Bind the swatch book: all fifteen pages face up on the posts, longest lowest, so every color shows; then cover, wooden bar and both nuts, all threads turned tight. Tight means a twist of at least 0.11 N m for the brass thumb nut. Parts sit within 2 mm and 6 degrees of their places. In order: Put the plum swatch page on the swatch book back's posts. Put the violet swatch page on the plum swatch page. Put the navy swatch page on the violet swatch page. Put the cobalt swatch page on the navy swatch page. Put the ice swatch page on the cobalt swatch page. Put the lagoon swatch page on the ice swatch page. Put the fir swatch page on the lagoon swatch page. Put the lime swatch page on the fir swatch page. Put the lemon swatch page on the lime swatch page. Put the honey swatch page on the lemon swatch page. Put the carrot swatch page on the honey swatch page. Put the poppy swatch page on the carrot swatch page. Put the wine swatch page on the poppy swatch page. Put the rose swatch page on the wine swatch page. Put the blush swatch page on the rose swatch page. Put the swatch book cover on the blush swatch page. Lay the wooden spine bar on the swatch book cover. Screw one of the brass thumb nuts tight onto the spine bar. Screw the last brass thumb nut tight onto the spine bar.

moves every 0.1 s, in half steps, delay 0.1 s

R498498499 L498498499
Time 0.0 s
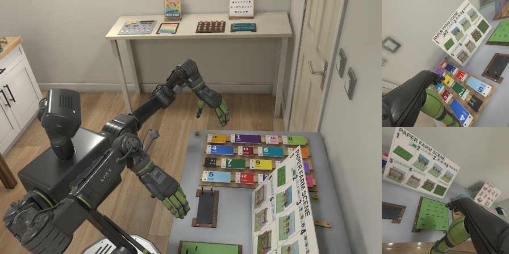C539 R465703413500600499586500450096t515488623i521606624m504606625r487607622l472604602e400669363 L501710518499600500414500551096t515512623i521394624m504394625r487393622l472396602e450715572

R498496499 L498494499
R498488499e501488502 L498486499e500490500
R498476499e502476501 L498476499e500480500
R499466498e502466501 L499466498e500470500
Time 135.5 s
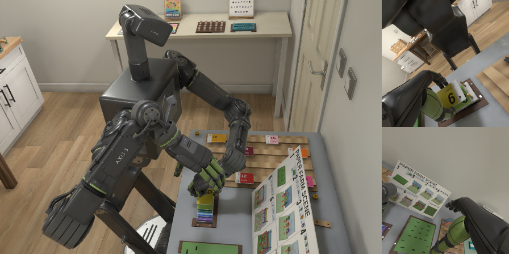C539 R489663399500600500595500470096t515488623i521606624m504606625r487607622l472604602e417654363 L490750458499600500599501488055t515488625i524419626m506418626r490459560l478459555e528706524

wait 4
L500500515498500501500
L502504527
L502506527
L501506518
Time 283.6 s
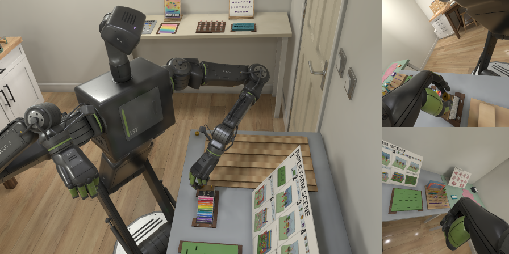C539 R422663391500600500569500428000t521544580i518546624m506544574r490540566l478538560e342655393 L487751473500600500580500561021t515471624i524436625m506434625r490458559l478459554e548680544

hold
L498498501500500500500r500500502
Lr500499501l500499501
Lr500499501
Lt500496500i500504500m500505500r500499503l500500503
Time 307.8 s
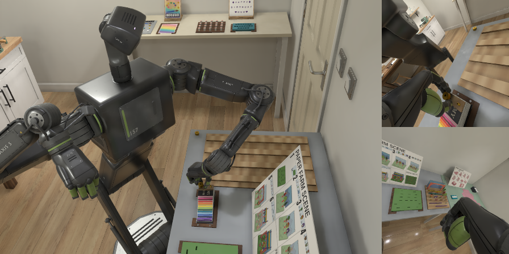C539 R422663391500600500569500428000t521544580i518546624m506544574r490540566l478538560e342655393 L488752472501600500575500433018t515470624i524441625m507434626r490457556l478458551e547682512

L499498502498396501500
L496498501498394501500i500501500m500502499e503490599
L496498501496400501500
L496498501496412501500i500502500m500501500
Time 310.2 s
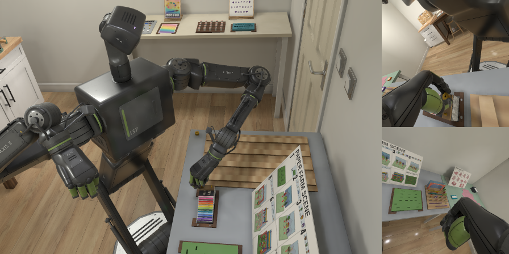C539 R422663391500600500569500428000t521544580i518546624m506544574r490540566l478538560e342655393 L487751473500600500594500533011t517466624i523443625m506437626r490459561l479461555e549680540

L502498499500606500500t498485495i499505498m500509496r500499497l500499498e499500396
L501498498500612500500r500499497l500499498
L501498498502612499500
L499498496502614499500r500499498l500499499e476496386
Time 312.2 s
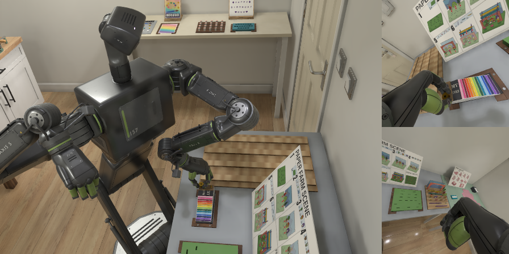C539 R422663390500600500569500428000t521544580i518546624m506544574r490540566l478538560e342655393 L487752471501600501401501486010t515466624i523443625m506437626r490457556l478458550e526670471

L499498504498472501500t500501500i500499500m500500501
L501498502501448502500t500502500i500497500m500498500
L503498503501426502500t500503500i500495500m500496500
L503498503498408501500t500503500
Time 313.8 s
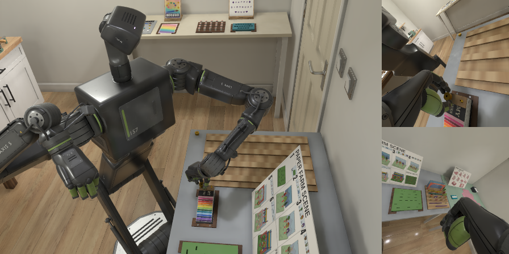C539 R422663391500600500569500428000t521544580i518546624m506544574r490540566l478538560e342655393 L488751472500600501556500417020t514471624i523439625m506433626r490457556l478458550e544681502

Li500501499
Lt501496500i501500500m501506499r500502510l501503509
hold
Lt501496500i501499500m500506499
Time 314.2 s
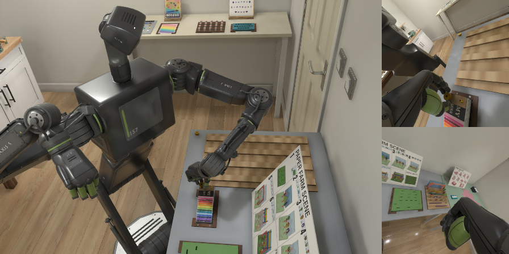C539 R422663391500600500569500428000t521544580i518546624m506544574r490540566l478538560e342655393 L488751472500600500556500417017t515470624i523439625m506436625r490459561l478460555e544681502

Lt500498500i500501500m500501500
Lt501492498i499504499m500504498r500500499l501500499
Lt501485495i499507498m500507497r500500497l501500497
L499500502500502500500t502483494i499507497m499508496
L499500502500518500500t501486495i499506498m499508497r500500497l501500497
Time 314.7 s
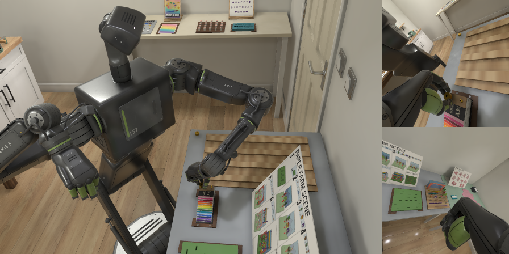C539 R422663391500600500569500428000t521544580i518546624m506544574r490540566l478538560e342655393 L488751472500600500556500417013t515467624i523440625m507438625r490459563l479461557e544681502

L499498502500540500500t500489497i499505499m499507498r500500497
L498498501500572500500l500500498
L498498499500598500500t499488497r500500497l500500498e464488425
L498498499499610498500t499488496l500500498
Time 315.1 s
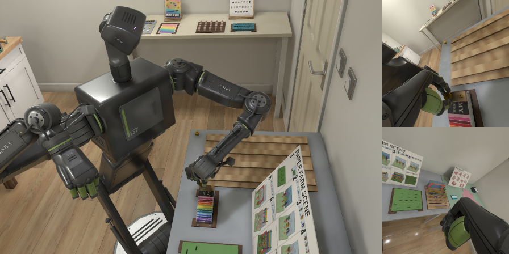C539 R422663391500600500569500428000t521544580i518546624m506544574r490540566l478538560e342655393 L488752472499600500519500402013t516468624i523440625m506439625r490460560l479461555e542681495

L498500499499614498500t499486496i499507498m500507497r500499497l500499498
L498500499502614499500t499485495i499508497l500499498e457480436
L498498499501614498500i499509497m500508496
L496498499499614498500t498485495m500509496r500499499l500499499
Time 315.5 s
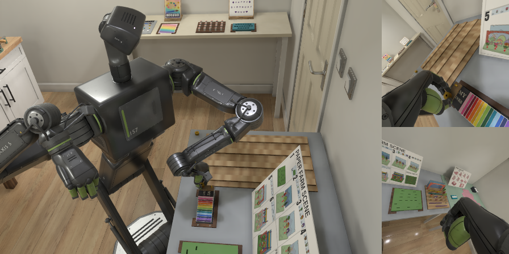C539 R422663391500600500569500428000t521544580i518546624m506544574r490540566l478538560e342655393 L487752471500600501439500421012t516466624i524440625m506438626r490459557l479460552e533677481

L494498500500610500500
L496498499500584500500
L496498501500556500500t500486495i498507498r499499499l500499499
L498498501498528501500
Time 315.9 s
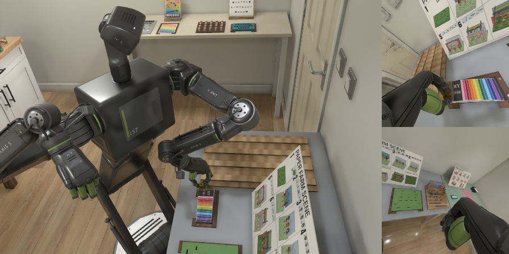C539 R422663391500600500569500428000t521544580i518546624m506544574r490540566l478538560e342655393 L487752471500600501402501479012t514466624i524441625m506437626r490458557l478459551e527671473

hold
hold
R514504498500496500500 L499500502500488500500t501489497i499504499m500508497
R536512493501488502500 L501500502500470500500t500496499i500502499m500503499
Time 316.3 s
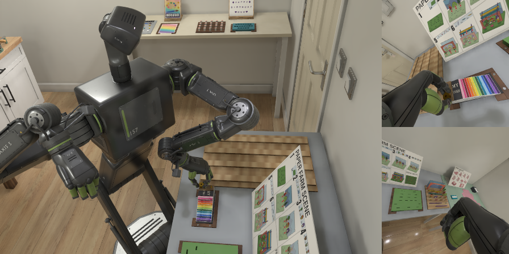C539 R422663390500600500569500428000t521544580i518546624m506544574r490540566l478538560e342655393 L487752471500600500401500486012t514466624i523441625m506437626r490457556l478458551e526670472

R567528486501478502500 L502498501499442502500t500501500i500499500m500499500
R593544482501470502500 L503500503499418502500t500503500i500497500m500497500
R602558485500466500500 L503500503498402501500t501503500i500496500m500497500
R600566492499466498500 L504500505498394501500
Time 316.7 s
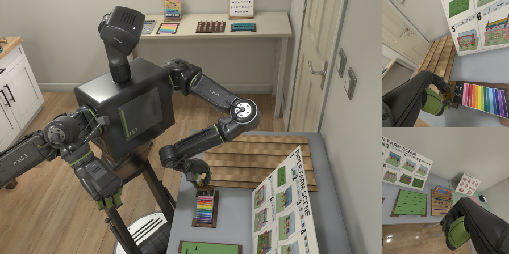C539 R438671386498600501581502441000t521544580i518546624m506544574r490540566l478538560e349653388 L487752471500600500419500441017t513469624i524439625m506434626r490457556l478458551e529674475

R592574501501466498500 L502498506499390502500
R586578509501468496500 L502498506501390502500m500501500
R581584519502468493500e545516478 L502498506500390500500
R575588527502468493500 L502498506498390501500
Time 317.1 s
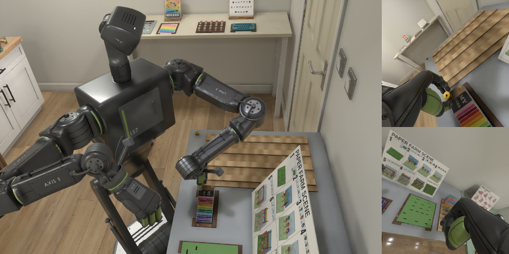C539 R458688386499600501593501463000t521544580i518546624m506544574r490540566l478538560e361655381 L488752471500600501489501401020t514470624i524437625m506433626r490457556l478458551e536679486

R569590533502470493500 L502500506498398501500t500501500i500499500r500501502l500501501e537506574
R563592541503470491500 L502500506498410501500i500498500r501503503
R555590550505470490500 L499498504498434501500l501503503
R549590558507472488500 L499498504500460500500t501501500r500501505l501501505
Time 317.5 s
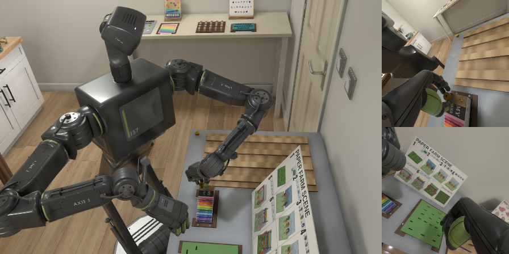C539 R473708393503600504599497485000t521544580i518546624m506544574r490540566l478538560e372661377 L488752472500600500558500418021t514471624i524436625m506434626r490460558l478459552e544681501

R543590566507474488500e542548493 L499498504500482500500m501501499l501501503
R539588572507474488500e545548497 Lr500500504l500500502
R532582578508474485500e540550500 Ll500500502
R526580586507476483500 L501500502500500500500r500500502
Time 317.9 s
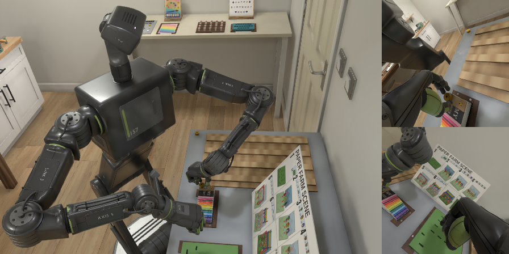C539 R483728408510599511599489505000t521544580i518546624m506544574r490540566l478538560e382671376 L488751472500600500568500426022t515472624i524435625m506435625r490460563l478461556e546682507

R520574592507478483500 Lr500500502
R513568596509478483500 Ll500500502
R508562600511480482500 Lr500500502
R505556599509482483500
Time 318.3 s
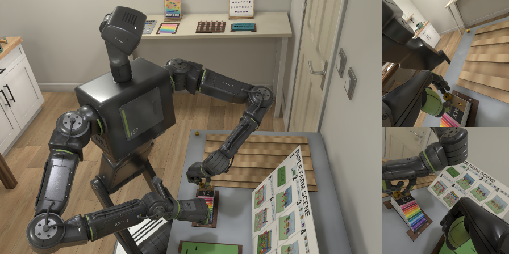C539 R487744428519596519595477521000t521544580i518546624m506544574r490540566l478538560e389685378 L488752472500600500568500427022t515472624i524435625m507435625r490460565l478461558e546682507

R502554583508486485500 Ll501500501
R499552559507490488500
R499540530
R499524509 L498498501
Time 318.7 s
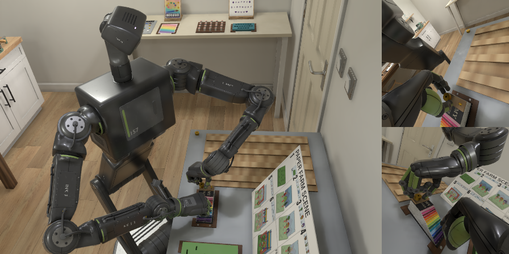C539 R488756444526593527590466529000t521544580i518546624m506544574r490540566l478538560e391701384 L488752472500600500568500427022t515472624i524435625m507435625r490460566l479461559e546682507

R499510502
R498502501
hold
hold
Lt500496500i500504500m500504500
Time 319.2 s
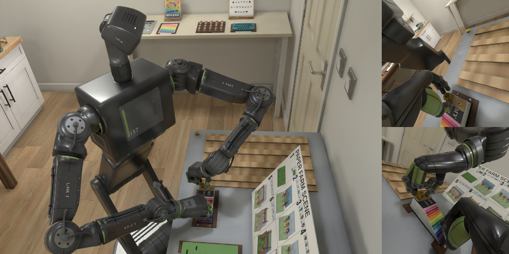C539 R488758444527593527590466529000t521544580i518546624m506544574r490540566l478538560e391703386 L488751472500600500568500427022t515472624i524435625m507435625r490460566l479461559e546682507

hold
Li500504500m500504500
Lt500501500i500504500m500499500
Li500504500m500499500
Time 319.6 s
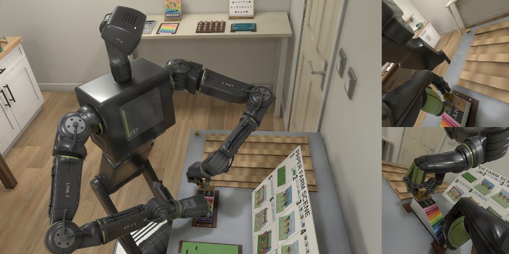C539 R488758444527593527590466529000t521544580i518546624m506544574r490540566l478538560e391703386 L488751472500600500568500427016t515470624i524439625m507438625r490460566l479461559e546682507

Li500505500
Li500505500
Lt500496499i499501499m500502499
Lt501492498i499502498m500504498r500499498l500500498
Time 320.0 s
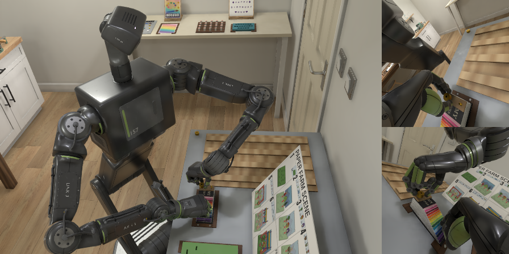C539 R488758444527593527590466529000t521544580i518546624m506544574r490540566l478538560e391703386 L488751472500600500568500427016t515471624i524443626m507437625r490460566l479461559e546682507

Lr500500497
L498498501500504500500t501493498i499504499l500500497
L498498501500518500500t500492498i499505499m499504499r500500497
L498498501500538500500t500490497m499505498r500500497l501499498
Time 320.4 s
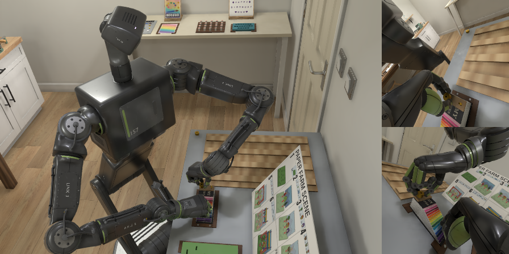C539 R488758444527593527590466529000t521544580i518546624m506544574r490540566l478538560e391703386 L488752472500600500566500425013t515468624i524442625m507438625r490460564l479460557e546682506

L498498499500570500500i499505498r500500497l501499498e479490439
L497498497500598500500t500489497i499506498m500505498r500500497l500499498
L497498497499610498500t500488497r500500497l500500498
L495498497499612498500t500486496i499508497m500507498l500500498e458486423
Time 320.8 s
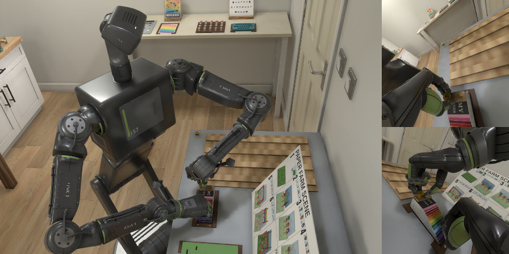C539 R488758444527593527590466529000t521544580i518546624m506544574r490540566l478538560e391703386 L488752472499600500514500401012t516468624i524443625m506438624r491460560l479459554e541681495

L495498497501614498500r500499498l500499498
L496498499501614498500i498508497m500508497
L496498499500614500500t499486496m500509497r499499498l500499498
L496498501500608500500
